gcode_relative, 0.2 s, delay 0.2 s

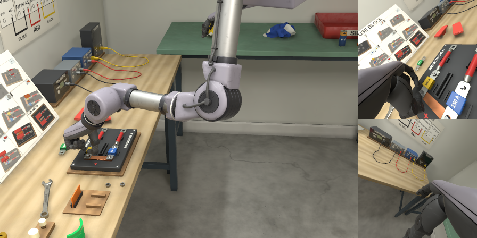R 408 -474 183, 0 0 -100, 100 0 0, 96, tips 15 -12 123, 26 105 124, 5 106 125, -16 106 122, -40 102 103. L 427 381 44, 0 0 -100, -100 1 0, 7, tips 16 -31 109, 22 -62 110, 5 -43 73, -11 -40 64, -27 -38 58. Base. Camera -372 1160 704, 46 -76 -46, -86 -50 -3

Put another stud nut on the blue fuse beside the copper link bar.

T2 G91 G1 X-9.8 Y16.1 Z8.4 A0.0 B0.0 C0.0 S10.4
T2 M100 (thumb) 0.1 2.4 0.1
T2 M100 (index) 0.0 -0.9 -0.6
